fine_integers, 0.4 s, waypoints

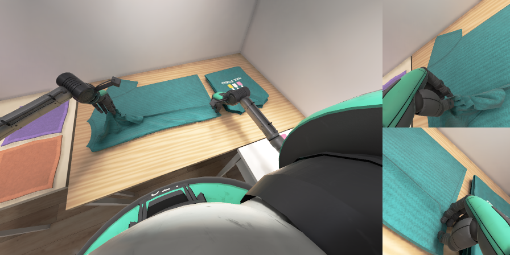R 472 -318 18, 0 0 -100, 100 1 0, 15, tips 15 32 124, 21 62 125, 4 62 125, -13 63 122, -27 64 109. L 551 178 112, -11 -1 -99, -99 -12 11, 0, tips 16 -39 125, 21 -54 126, 3 -48 126, -13 -47 122, -28 -49 109. Base. Head -20 56. Camera 86 -24 572, 49 -19 -85, -34 -94 2
47188,-31763,1828,22137,22286,37,1510,1507,3167,12423,2118,6153,12510,398,6203,12519,-1252,6264,12170,-2746,6418,10897,55092,17814,11188,22913,-20266,-1086,0,1569,-3940,12536,2105,-5366,12629,265,-4813,12626,-1259,-4741,12195,-2756,-4903,10918,0,0,0,-3491,9782

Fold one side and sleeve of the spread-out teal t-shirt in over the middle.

47107,-31740,1603,22156,22310,7,1833,1483,2927,12540,2018,6254,12610,395,6244,12529,-1258,6297,12178,-2750,6412,10899,50676,17358,14231,22612,-21278,-582,7,1741,-6102,11698,1988,-4072,12111,415,-4156,12283,-1255,-4800,12187,-2750,-4899,10918,-4,6,1,-3493,9782
